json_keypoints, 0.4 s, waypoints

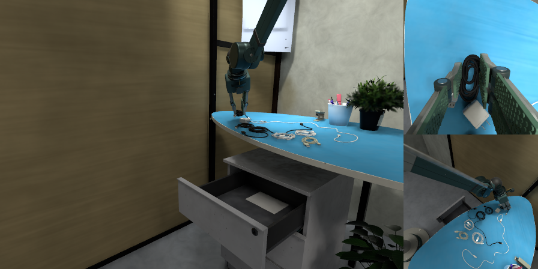R 1163 301 800, 56 -9 -83, 9 -98 17, 31. Camera -111 368 998, 96 10 -26, 10 -99 0
{"arm": {"points": [1096.6, 312.2, 899.0, 1161.0, 325.8, 795.5, 1165.4, 275.7, 804.2]}}

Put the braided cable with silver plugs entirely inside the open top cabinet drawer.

{"arm": {"points": [1096.2, 311.2, 940.6, 1160.8, 324.9, 837.3, 1165.2, 275.5, 845.7]}}
